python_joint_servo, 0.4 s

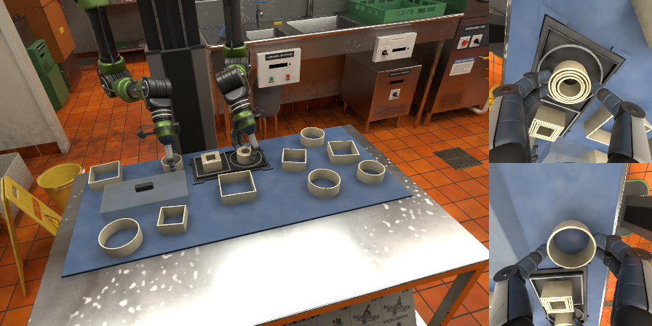R joints -29 -13 120 -19 -72 -151, 406 -81 39, 0 0 -100, -100 0 0, 62, tips 0 -39 145, 12 40 146, -12 40 146. L joints -15 -10 119 -22 -75 -145, 443 163 47, 0 -2 -100, 94 35 -1, 54, tips 0 36 145, 12 -35 146, -12 -36 147. Torso joints 720. Base. Camera 1277 -9 626, -79 16 -59, 24 97 -6
right.servo_j([-0.503, -0.227, 2.097, -0.329, -1.255, -2.641])
right.gripper.move(0.062)
right.move_thumb(0.000, -0.039, 0.145)
right.move_index(0.012, 0.040, 0.146)
right.move_middle(-0.012, 0.040, 0.146)
left.servo_j([-0.260, -0.181, 2.079, -0.380, -1.317, -2.537])
left.gripper.move(0.054)
left.move_thumb(0.000, 0.036, 0.145)
left.move_index(0.012, -0.035, 0.146)
left.move_middle(-0.012, -0.036, 0.147)
torso.move(0.720)
base.move(0.000, 0.000, 0.000)

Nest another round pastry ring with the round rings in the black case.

right.servo_j([-0.505, -0.219, 2.132, -0.326, -1.297, -2.654])
right.gripper.move(0.048)
right.move_thumb(0.000, -0.034, 0.145)
right.move_index(0.012, 0.036, 0.146)
right.move_middle(-0.012, 0.035, 0.146)
left.servo_j([-0.260, -0.181, 2.081, -0.380, -1.319, -2.537])
left.gripper.move(0.056)
left.move_thumb(0.000, 0.037, 0.145)
left.move_index(0.012, -0.037, 0.146)
left.move_middle(-0.012, -0.037, 0.147)
